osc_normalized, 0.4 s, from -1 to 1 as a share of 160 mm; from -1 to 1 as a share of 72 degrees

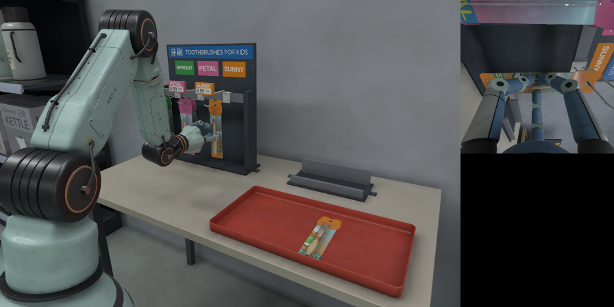R 592 133 176, 100 -4 -1, -1 -51 86, 16, tips 0 -14 145, 9 3 145, -22 12 146. Base. Camera -281 -535 493, 78 53 -34, 55 -83 -3

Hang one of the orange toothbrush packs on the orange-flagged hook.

[0.001, 0.000, -0.007, 0.000, 0.000, 0.000, 0.73, 0.000, -0.020, 0.004, 0.037, 0.012, 0.013, -0.050, 0.025, 0.014, 0.000, 0.000, 0.000]
